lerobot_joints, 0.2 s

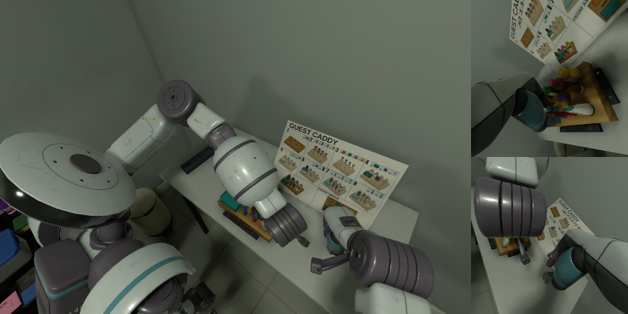R joints 87 114 -38 126 121 -57 -16, 494 -457 1031, 1 0 -100, 83 56 0, 4, tips 21 41 153, 24 76 155, 9 54 93. L joints 153 -16 -105 99 103 -115 115, 489 -203 928, -23 55 -80, -92 -39 0, 1, tips 23 -41 153, 24 -70 155, 9 -55 81. Torso joints 279. Camera 221 -454 1634, 45 50 -74, 63 -76 -13
{"right_j1.pos": 86.7, "right_j2.pos": 113.9, "right_j3.pos": -37.8, "right_j4.pos": 126.5, "right_j5.pos": 120.5, "right_j6.pos": -56.7, "right_j7.pos": -16.4, "right_grip.pos": 4, "right_thumb_x.pos": 21.0, "right_thumb_y.pos": 40.5, "right_thumb_z.pos": 152.7, "right_index_x.pos": 23.6, "right_index_y.pos": 76.1, "right_index_z.pos": 154.8, "right_middle_x.pos": 9.0, "right_middle_y.pos": 54.2, "right_middle_z.pos": 92.6, "left_j1.pos": 153.4, "left_j2.pos": -15.7, "left_j3.pos": -104.6, "left_j4.pos": 98.6, "left_j5.pos": 103.4, "left_j6.pos": -115.1, "left_j7.pos": 115.4, "left_grip.pos": 1, "left_thumb_x.pos": 23.1, "left_thumb_y.pos": -41.1, "left_thumb_z.pos": 153.5, "left_index_x.pos": 24.3, "left_index_y.pos": -69.8, "left_index_z.pos": 155.3, "left_middle_x.pos": 9.1, "left_middle_y.pos": -55.3, "left_middle_z.pos": 81.2, "t1.pos": 278.6}

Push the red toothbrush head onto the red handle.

{"right_j1.pos": 86.7, "right_j2.pos": 113.9, "right_j3.pos": -37.9, "right_j4.pos": 126.4, "right_j5.pos": 120.5, "right_j6.pos": -56.7, "right_j7.pos": -16.4, "right_grip.pos": 3, "right_thumb_x.pos": 20.9, "right_thumb_y.pos": 40.3, "right_thumb_z.pos": 152.8, "right_index_x.pos": 23.5, "right_index_y.pos": 76.1, "right_index_z.pos": 154.8, "right_middle_x.pos": 8.9, "right_middle_y.pos": 54.2, "right_middle_z.pos": 92.4, "left_j1.pos": 153.1, "left_j2.pos": -15.8, "left_j3.pos": -104.8, "left_j4.pos": 97.7, "left_j5.pos": 104.5, "left_j6.pos": -115.6, "left_j7.pos": 116.6, "left_grip.pos": 0, "left_thumb_x.pos": 24.0, "left_thumb_y.pos": -47.6, "left_thumb_z.pos": 151.6, "left_index_x.pos": 25.3, "left_index_y.pos": -62.8, "left_index_z.pos": 153.0, "left_middle_x.pos": 9.1, "left_middle_y.pos": -55.4, "left_middle_z.pos": 81.5, "t1.pos": 278.6}
